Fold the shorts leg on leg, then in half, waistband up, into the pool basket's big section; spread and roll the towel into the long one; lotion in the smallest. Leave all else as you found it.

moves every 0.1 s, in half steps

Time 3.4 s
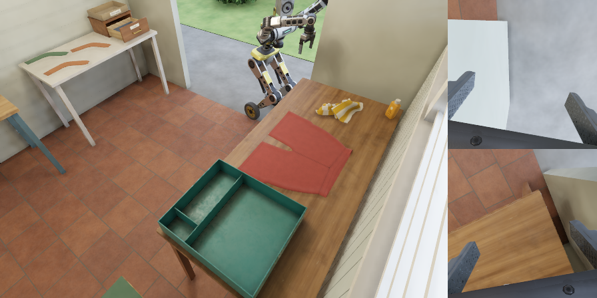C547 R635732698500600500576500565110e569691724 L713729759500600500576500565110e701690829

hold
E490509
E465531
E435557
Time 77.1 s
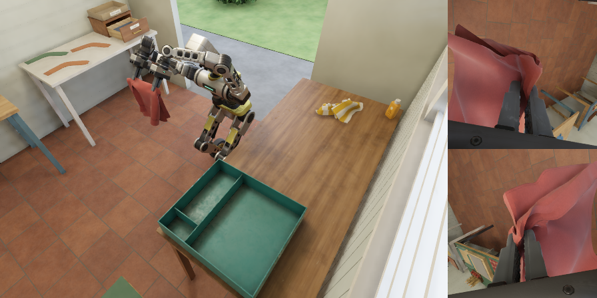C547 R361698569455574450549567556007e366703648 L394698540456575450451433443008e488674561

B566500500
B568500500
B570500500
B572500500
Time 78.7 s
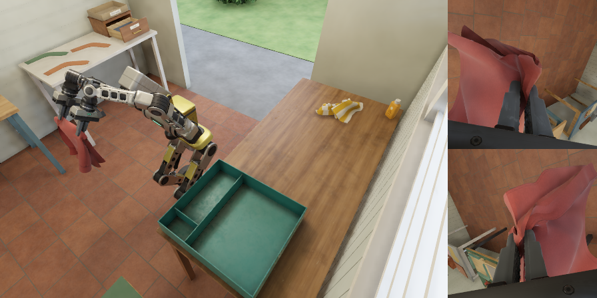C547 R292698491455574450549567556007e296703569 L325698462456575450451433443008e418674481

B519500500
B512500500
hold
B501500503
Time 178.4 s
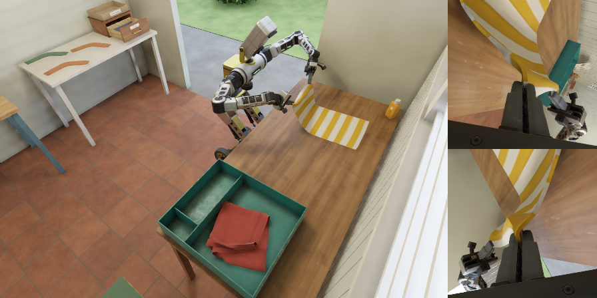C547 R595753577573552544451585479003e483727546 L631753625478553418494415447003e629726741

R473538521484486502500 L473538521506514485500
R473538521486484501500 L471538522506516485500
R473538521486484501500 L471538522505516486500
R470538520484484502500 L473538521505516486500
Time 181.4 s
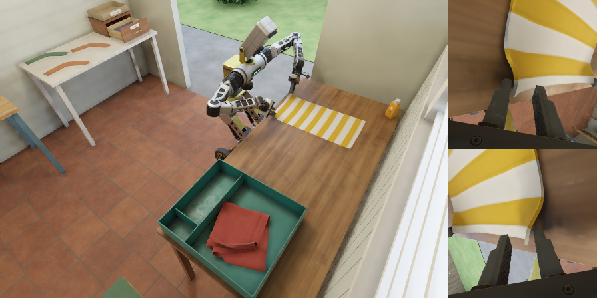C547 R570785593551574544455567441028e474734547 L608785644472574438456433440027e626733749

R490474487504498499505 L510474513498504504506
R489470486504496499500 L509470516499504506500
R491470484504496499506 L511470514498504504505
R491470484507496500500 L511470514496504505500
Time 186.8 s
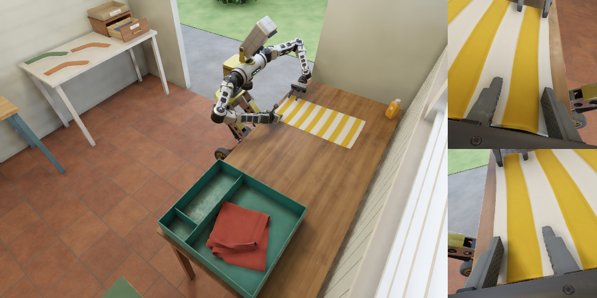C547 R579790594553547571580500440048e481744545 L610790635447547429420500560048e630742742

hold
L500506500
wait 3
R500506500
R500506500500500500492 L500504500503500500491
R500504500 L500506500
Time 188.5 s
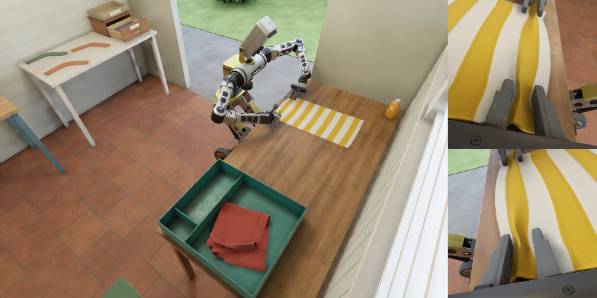C547 R579790594553546571580500440025e481744545 L610790635447546429420501560025e630742742

L500506500503500500500
R500506500498500501490 L500506500503500500490
R500506500498500501490 L500506500503500500490
R500504500
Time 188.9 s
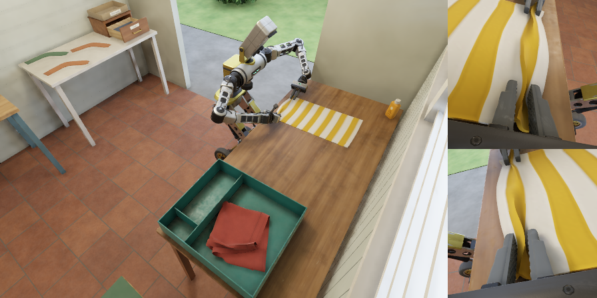C547 R579790594553546571580500440015e481744545 L610790635447547429420500560015e630742742

L500508500
R500504500498500501493 L500508500500500500492
R500504500500500500493 L500506500502500499492
R500504500500500500495
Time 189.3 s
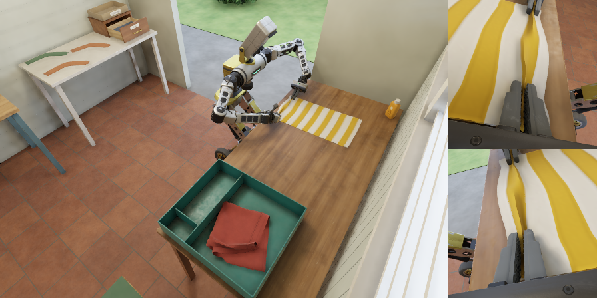C547 R579790594553546571580500440004e481744545 L610790635447547429420500560006e630742742

L498508501
hold
hold
R500506500
L498506501
hold
R500504500 L498508501
hold
hold
hold
hold
L498506501
hold
L498508501
hold
hold
hold
hold
hold
hold
hold
hold
L498506501
hold
L498508501
hold
hold
hold
hold
hold
hold
L498506501
hold
L498508501
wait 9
L498506501
hold
L498508501
hold
hold
hold
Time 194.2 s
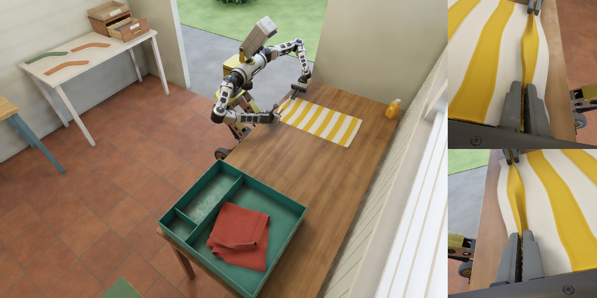C547 R579790594554546571580500440004e481744545 L610790635447547429420500560006e630742742

hold
hold
R503484498508502504500 L500486500502498509500
R505464496518504507500 L502466499502494519500
R505450496520506507500 L503452498500492523500
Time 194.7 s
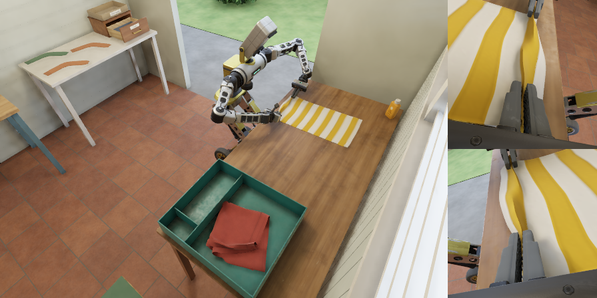C547 R579785593554542573578507438004e480744545 L610785635445542428418493557005e630742743

R505450496520508507500 L503450498500492523500
R505458496526508511500 L506458498502492526500
R506468495531508514500 L506466495504492532500
R506472495534508515500 L508472494504492535500
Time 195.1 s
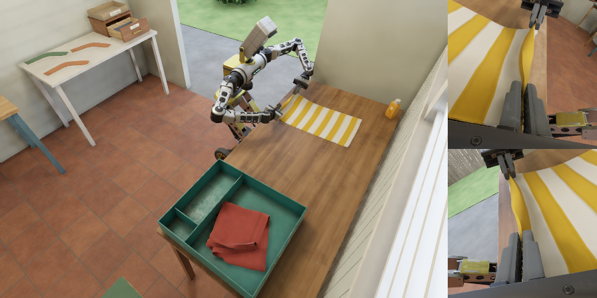C547 R580777593555534576574523437004e480744545 L611777634443534425418477553005e629742744

R506472495531508514500 L506472495504492535500
R506472495531508514500 L506472495505492534500
R508472494532508516500 L506472495505492534500
R508472494532508516500 L508472494505492534500
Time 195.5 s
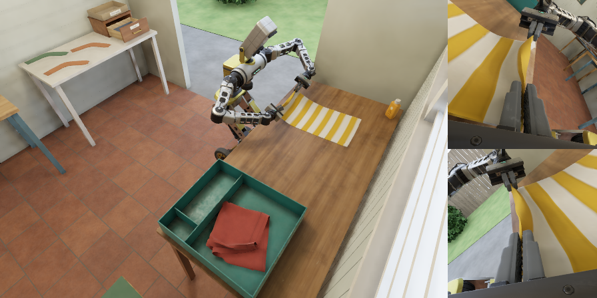C547 R582771591557521580567545441004e480744545 L612771633440521423424455547005e629743744

R508472494531508514500 L508472494505492534500
R506480495529506518500 L506480495508494534500
R506486498527504522500 L505486496511496532500e505494494
R506488498526502521500e510494497 L505490496513498530500
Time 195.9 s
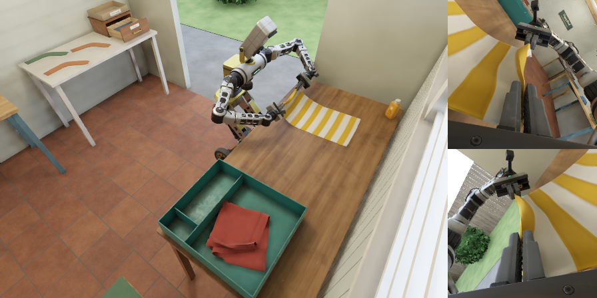C547 R583766590558511581555568451004e481745545 L614766632440511421437433539005e630743743

R505490496526502521500 L505490496513498530500
R505490496525504523500 L505490496515498529500
R505490496525502523500 L505490496515498529500
R505488496526502521500 L506490495513498530500
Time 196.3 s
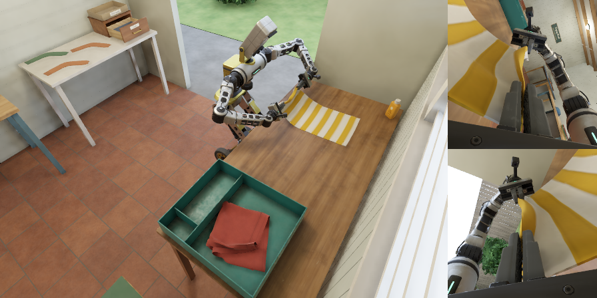C547 R585763590558505581542583465004e482744545 L615764631439505421454417530005e631742742

R506490495526502521500 L506490495513498530500
R506490495524502522500 L505488496513498530500
R506490495525502523500 L505490496516498531500
R503494498525502526500 L505496496519498531500
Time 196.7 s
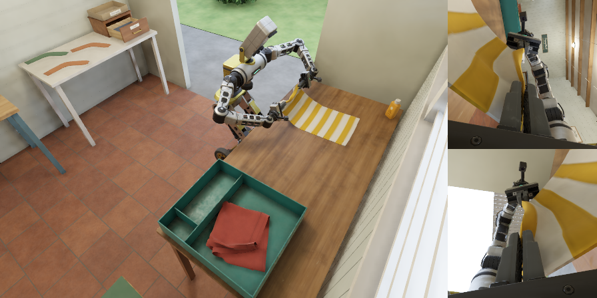C547 R586761589559500581529593479004e483744544 L616762630439501420471407521005e631742741

R502498499523502527500 L503498498520500530500
R502500499523500530500 L502498499520500530500
R502500499523500530500e506488498 L502500499523500530500
R502500499523500530500 L502500499523500530500
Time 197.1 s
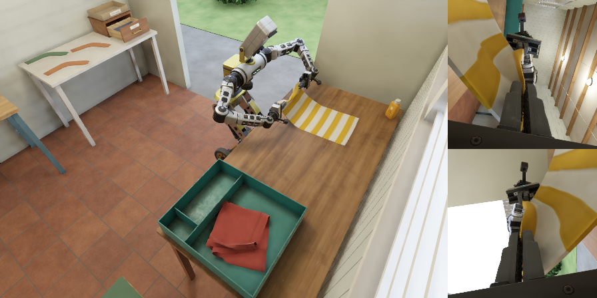C547 R586761588559499580505600498004e484743544 L617762630440500420496400503005e631741740

R502500499521500531500 L502500499523500530500
R502502499521500531500 L502500499523500530500
R502500499523500530500 L502500499523500530500
R502500499523500530500e500498497 L502500499522500529500e502488496
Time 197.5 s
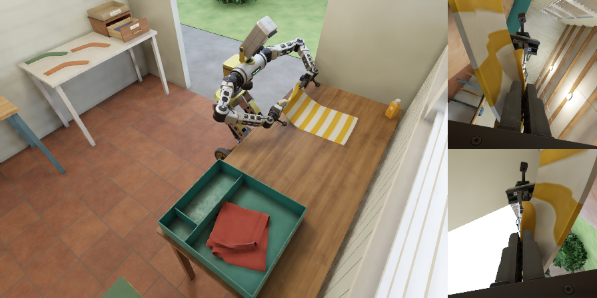C547 R586761588560499580482597514004e484742544 L617762630440499420519403486005e632740740

R503500498523500530500 L502500499522500529500
R503500498523500530500 L502500499523500530500
R502500499524500532500 L502500499523500530500
R500500500524500532500e504486499 L502500499523500530500e500498497
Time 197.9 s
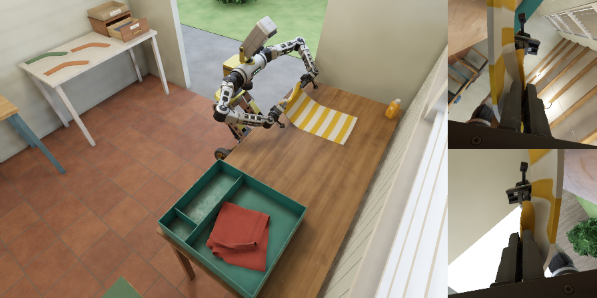C547 R587761588560499580461587531004e485741544 L618762629440499420540413471005e632738739

R502500499523500530500 L502500499523500530500
R502500499521500531500 L502500499523500530500e500486497
R502500499523500530500 L502500499523500530500
R502498499523500530500 L502498499523500530495
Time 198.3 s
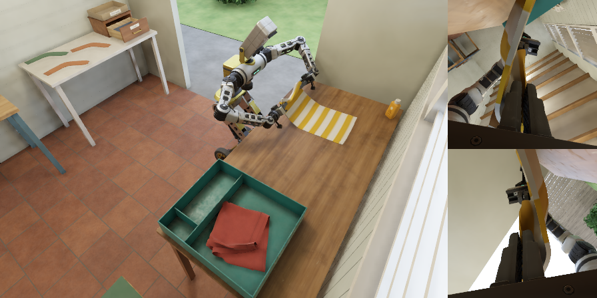C547 R587761587560499580443569544004e486739544 L618762629440500420558431457005e632737738

R502500499523500530500 L502500499521500531500
R502502499523500530500 L502500499521500531500
R502500499523500530500 L502502499523500530500
R502498499523500530500 L502500499523500530500
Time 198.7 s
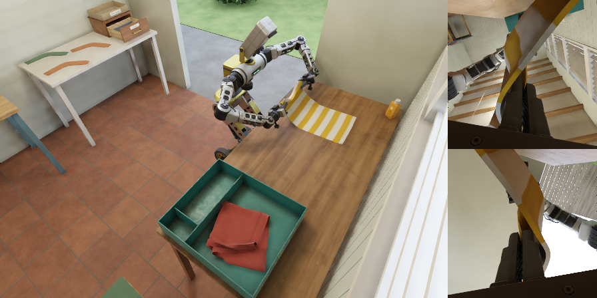C547 R588761587560499580430546554004e486738544 L618762629440499420571454447003e633736737

R502500499523498530500e507486500 L502498499523500530500
R502502499523498530500 L502500499523500530500e500502503
R502500499521500531500 L502502499522500529500
R502500499521500531500 L504502499523500530500
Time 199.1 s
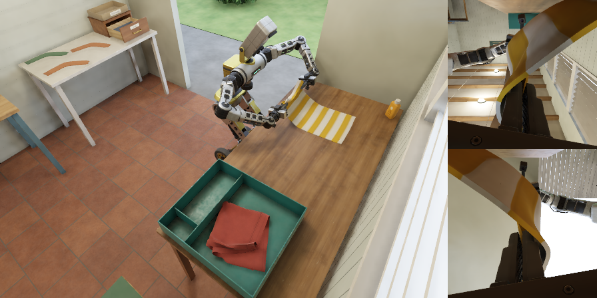C547 R588761587560500580422520559004e488735544 L619762628441500420579480442003e633735737

R502502499523500530500 L503500498523500530500
R503502498522500529500 L502500499523500530500e500500500
R503500498522500529500 L502500499523500530500
R502500499523500530500e497504500 L502500499520500530500
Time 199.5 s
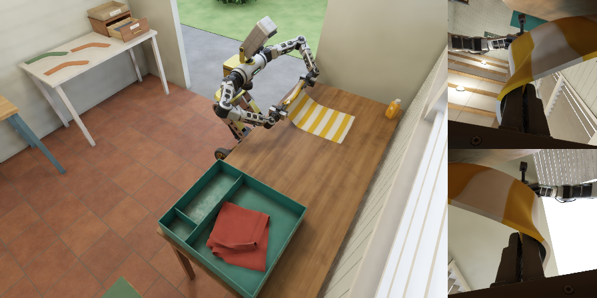C547 R589762587560500580420492560004e489734544 L619762628441500419580508441003e633735737

R502500499523500530500 L502500499520500530500e502502496
R502502499523500530500 L502502499523500530500
R502500499523500530500 L503502500523500530500e500504500
R502502499522500529500e500504500 L502500499523500530500
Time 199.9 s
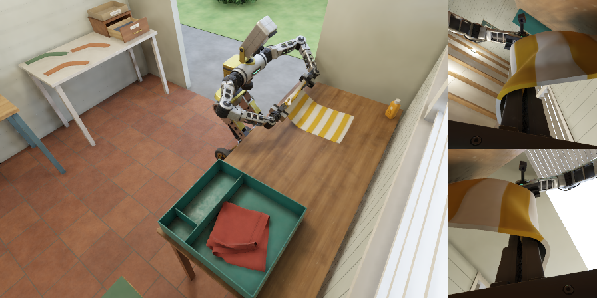C547 R589762586560500580425465556004e489734544 L620762628441500420575535444003e633735736

R502500499522500529500 L502500499523500530500
R503500498523500530500 L500500497522500529500
R502500499523500530500 L502502499522500529500e502504496
R502502499523500530500e497502500 L503502498523500530500
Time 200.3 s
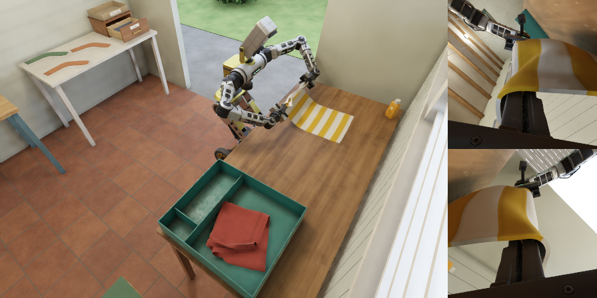C547 R589762586561500579436440548004e490734544 L620762627441500420565560452003e633735736

R502500499521500527500 L502500499522500529500
R500502497513500518500 L502498499513500518500
R500500500 L500500500
hold
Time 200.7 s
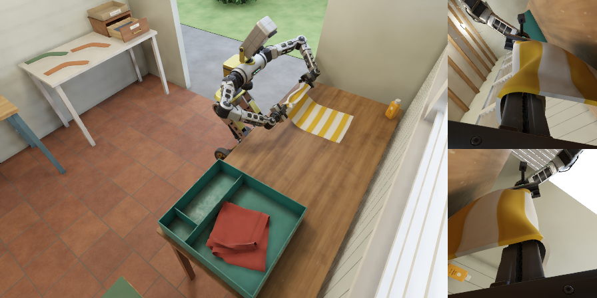C547 R590762586561500579443430543004e490734544 L620762627441500420558570458003e633734735

hold
hold
R500500500510500513500 L500500500510500513500e500506503
R502500499519500526500e500498500 L502500499518500527500
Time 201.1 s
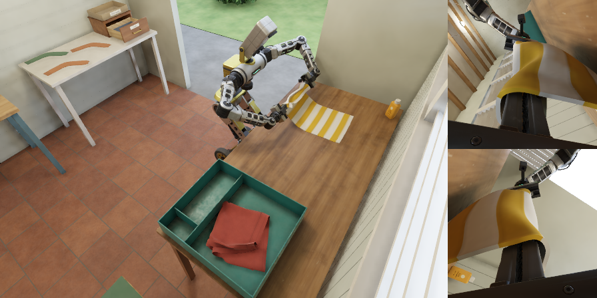C547 R590762586561500579445427542004e490734544 L620762627441501420555573459003e633735735

R502500499521500531500 L504502499521500531500
R502502499520500530500e497508500 L502500499522500529500
R502500499513500518500 L500500500513500518500
L500500500505500506500
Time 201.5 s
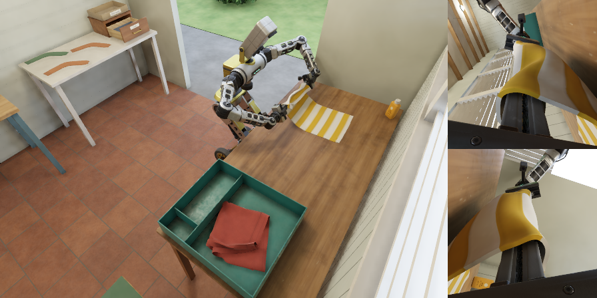C547 R590762585561500579461413531003e490735543 L621762627441500420540587471003e634734735

hold
hold
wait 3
R500502500510500513500 L500502500508500511500
R499502498518500524500 L502502499518500524500e500506503
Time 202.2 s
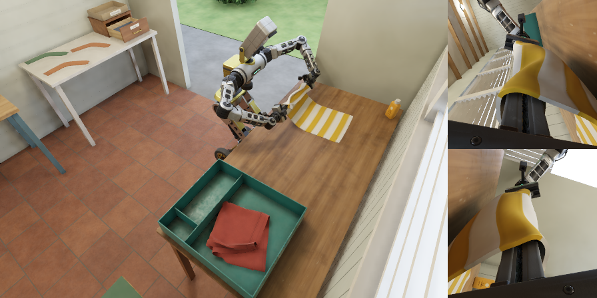C547 R590762585561500579461413530003e490735543 L621762627441500420539587471003e634734735

R500502497522500529500 L503502500522500529500
R500502497522500529500 L504502502522500529500
R500504497522498529500e502508499 L503502500519500528500
R500504497521498527500 L502502499519500528500
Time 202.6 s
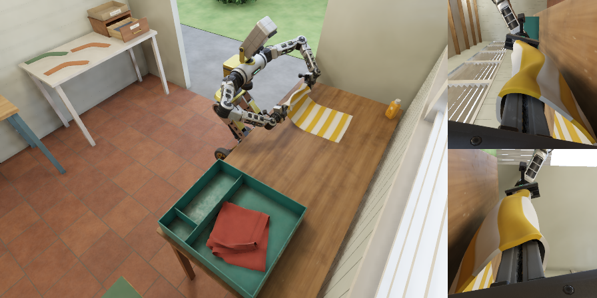C547 R590763585560500580483402513003e491735543 L621763627441500420518598487003e634734734

R500504497521500527500 L503504500522500529500
R500502500522500529500 L503502500522500529500
R499502498522500529500 L503502500521500527500
R500504497522500529500 L503502500521500527500
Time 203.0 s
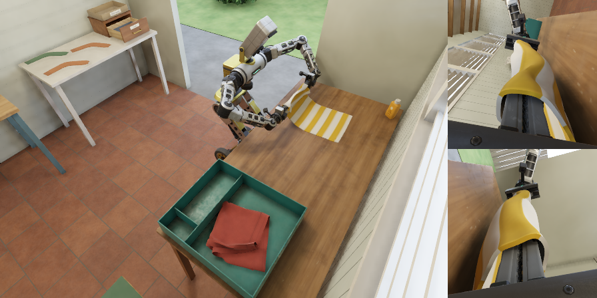C547 R590764584560500580504400498003e491734543 L622764627440500420497600503003e634733733

R500502497521500527500 L503502500521500527500
R500502497519500526500 L503502500518500527500
R499502498512500516500 L503502500510500517500
L501502502505500506500
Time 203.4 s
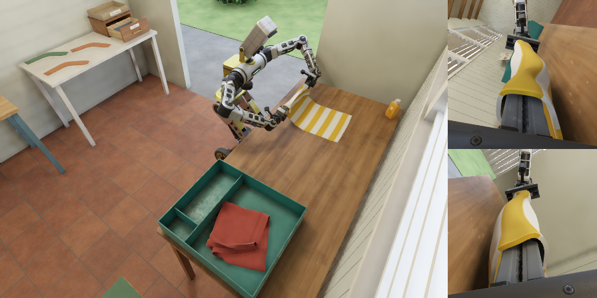C547 R590764584560500580521403485003e492733543 L622764627440500420480597515003e634732732

hold
hold
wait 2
R497504500500500503500 L498504501502500499500
R496510501497500502500 L495508504505500496500
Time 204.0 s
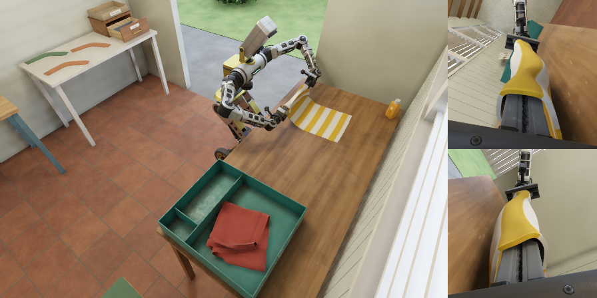C547 R590764584560500580521403485003e492733543 L622764627440500420480597515003e634732732

R494512502495500504500 L496510505506500495500
R492510503495500504500 L496512505505500496500
R494510505494500505500 L496512505505500496500
R495512504492500503500 L495512506506500495500
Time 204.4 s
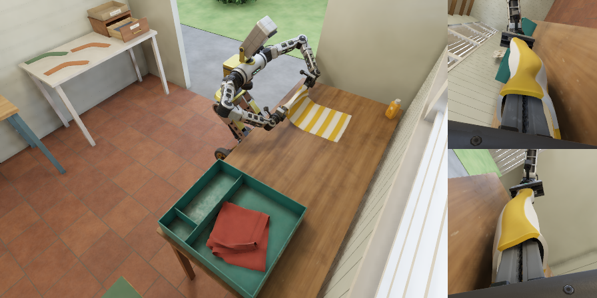C547 R589767585560505580523403489003e491733544 L621767628440505420483597519003e634731733

R494512502494500502500 L494510505506500495500
R494510502495500504500 L495510504505500496500
R492510503494500505500 L496512505504500495500
R494512505494500505500 L496512505505500494500
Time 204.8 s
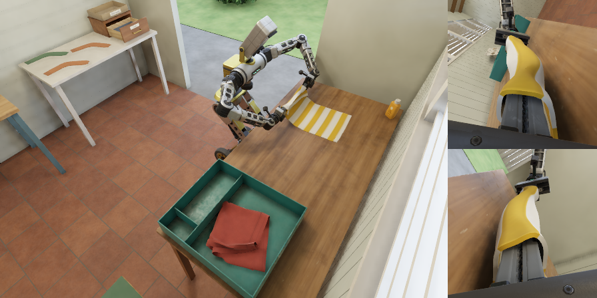C547 R588769586560510579525404493003e490732544 L620769629441510420487597522003e633731734

R494512502495500504500 L496510505506500495500
R494512502494500502500e501490502 L496510505506500495500
R492510503492500503500e497488502 L495510506506500495500
R494510505494500505500 L495512506506500495500
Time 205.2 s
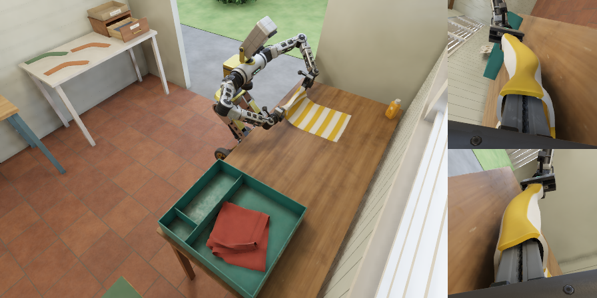C547 R586772587560515579527404498003e489730544 L619771630441516421490596526003e633730735

R494510502494500505500 L495512504504500495500
R494510502494500502500 L495510504504502495500
R494512502492498503500 L495510506506502495500
R492512503494498505500 L495512506508500494500
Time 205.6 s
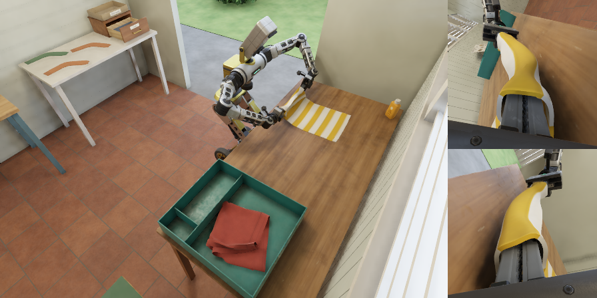C547 R585774588559520578530405502003e489730544 L617774631441520422494595529003e633729735

R492510503492498503500 L496512505505500494500
R494510505492500503500 L496510505504502492500
R494512502491500504500 L494510505507502492500
R492512503491498504500 L494512505507500492500
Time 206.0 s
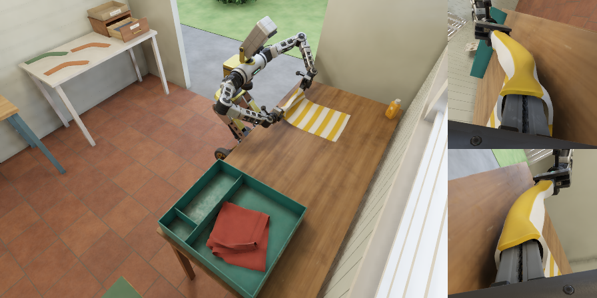C547 R584776589558526577532406507003e488728544 L616776632442526423499594533003e632728736

R494510505491498502500 L495512506505500494500
R494512505491500502500 L495510506505500494500
R492512503492500503500 L494510505507502492500
R492510503491498504500 L494512505506502491500
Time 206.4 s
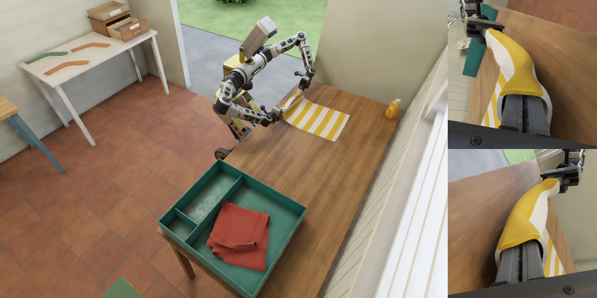C547 R583779590557531576533407513003e488727545 L615778633443531424503593536003e632727736

R494510502491498504500 L496512505504500492500
R494510502491500504500 L496512505505500494500
R492510503492500503500 L495510506507502492500
R494510505491498502500 L495510506507502492500
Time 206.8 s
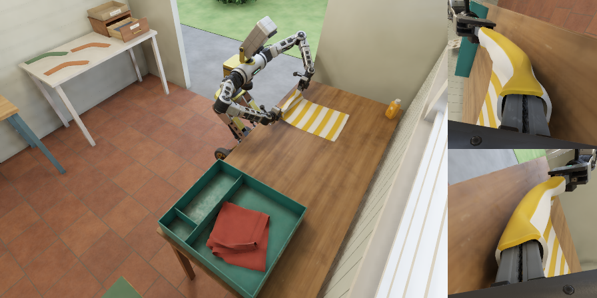C547 R581781590556537574536409519003e488726545 L613781634444538426509591540003e632725736

R494512505491498502500 L496510505505500494500
R494512502491498504500 L495512504505500494500
R492510503491500504500 L495512504506502491500
R492510503492500503500 L496510505506502491500
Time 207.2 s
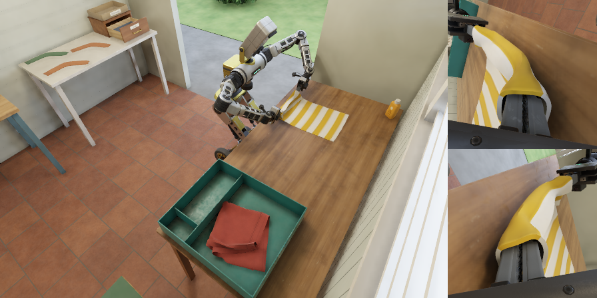C547 R580783592554543572538411525003e488724545 L612783634446543428514589543003e631724736

L498506504
hold
R499500498498500501500
hold
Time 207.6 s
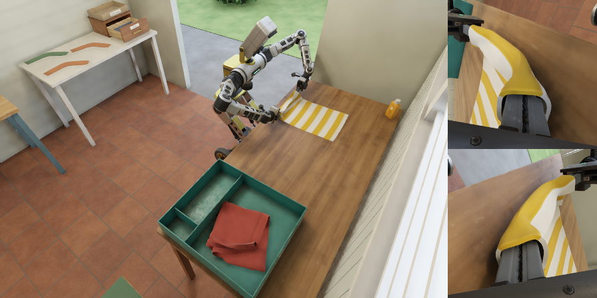C547 R580784592554545572538411527003e488723546 L612784635446545429516588544003e631723736

hold
R499500498496498498510 L500500503500500497510
R499500498495496496500 L500498503499502496500
R500500500496496495500 L500498503498504494500
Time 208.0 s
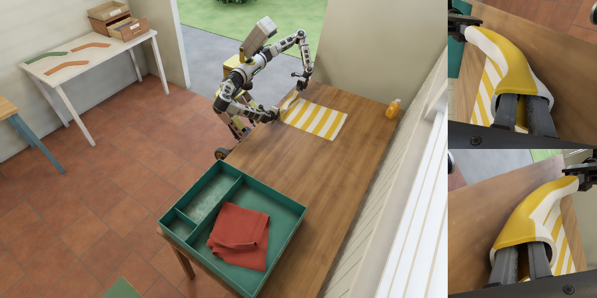C547 R579784592553546571536412529013e488723546 L612784635447546429517588543013e631723736

R500500500496496495497 L501498502498504494500
R496500495495496496500 L504500505496502495500
R493498490 L507500510498502497500
R492498486498498497500 L510500513498502497500
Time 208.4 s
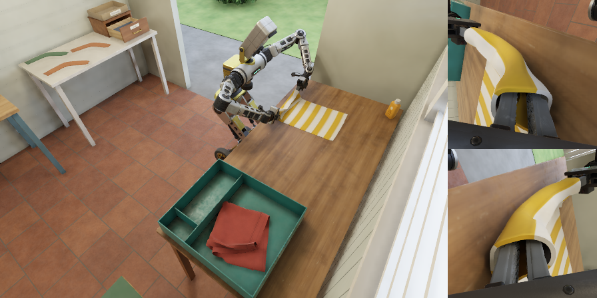C547 R579784591553546571533412533010e487723546 L613784636447546429521589541013e630723737

R492500486499498496500 L510498513498502497500
R492500486498498497500 L510498513498502497500
R490500487498498497500 L511500512498502497500
R492498489498498497503 L511500512498502497500
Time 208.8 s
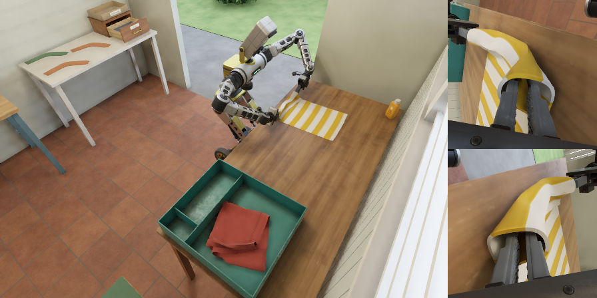C547 R577784588553546571530411534010e484724546 L615784639447546429524589539013e629725740

R490500487498498497500 L511500512498502497500
R490498483496498495500 L512498513496502495500
R488498481496496495500 L513498518496504495500
R487496480496496495500e481514502 L514496519496504495500e492516519
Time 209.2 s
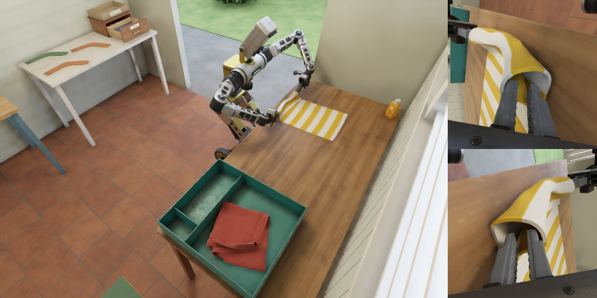C547 R574784584553546571527411537013e481725546 L618783642447546429528589536013e628726743

R487496480496498495500e477518503 L514496519496504495500e491518522
R486496481496498495500e477518503 L514496519496502495500e490518517
R486498481496496495500e480516503 L517498520496502495500e490516517
R487498480496496495500e482514503 L516496518496504495500e490516520
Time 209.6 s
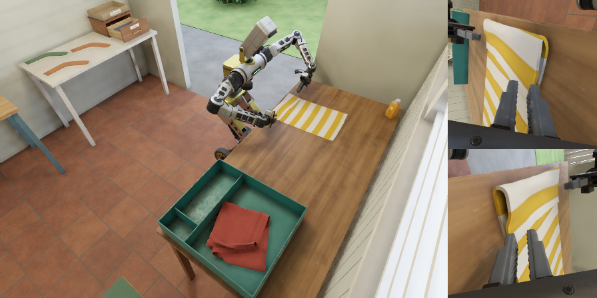C547 R571783580553546571523411540013e476729547 L621783646447546428532589533013e626730748

R487498480496496495500e482512503 L513496518496504495500
R492498489 L508498511
hold
R500498500
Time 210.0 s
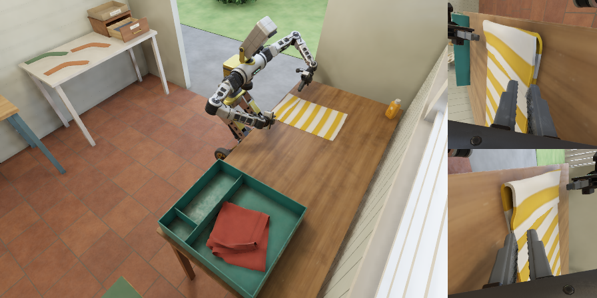C547 R570783577553546571520411542013e474731548 L623782649447546429534589531013e625732750

L500502500
R502498499499500498504 L502500499499500498504
R510492497495496494500 L506492491497504492500
R519484496489492488505e514504495 L510486483492510486505e509504488
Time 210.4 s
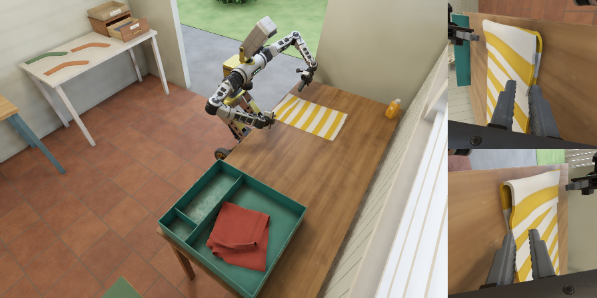C547 R570782577553546571518412543017e475730547 L623782648447546429537588530017e625731749

R524482495486490485500e514508495 L513484478490512483500e512508486
R524484495488490487500e514506495 L511484479491510484500e512506483
R515488496493494490500 L506488485494506489500e507502490
Le502498496
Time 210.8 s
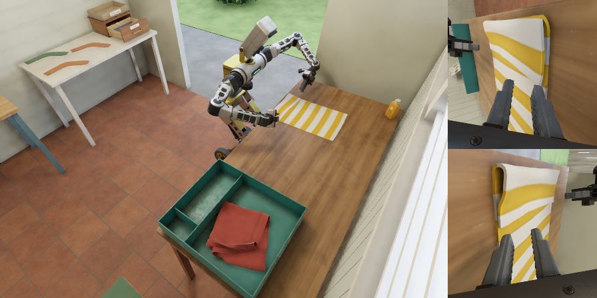C547 R575778576553547571507415552023e477731546 L626778644447547430548585521022e627733746

hold
hold
R500500500478480471503 L500500500478520471503
R500500500457462443506 L500500500457540443506
